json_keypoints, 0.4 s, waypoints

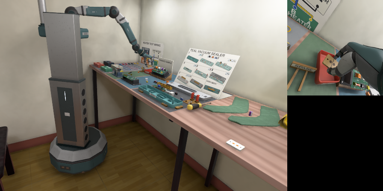R 361 -639 83, 8 -19 -98, 40 -89 21, 23, tips 15 20 124, 15 71 125, 7 45 63. Base. Camera -1409 -814 428, 93 11 -36, 14 -99 6
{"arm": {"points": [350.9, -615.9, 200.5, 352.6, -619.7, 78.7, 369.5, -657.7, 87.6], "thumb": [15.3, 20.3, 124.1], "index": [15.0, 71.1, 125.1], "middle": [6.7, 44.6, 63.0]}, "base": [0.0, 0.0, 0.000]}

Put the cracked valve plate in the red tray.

{"arm": {"points": [351.0, -615.4, 200.9, 355.9, -626.1, 80.8, 366.7, -650.3, 86.4], "thumb": [16.1, 30.9, 122.3], "index": [16.3, 60.6, 123.1], "middle": [6.8, 44.7, 63.0]}, "base": [45.1, -1.6, -0.072]}
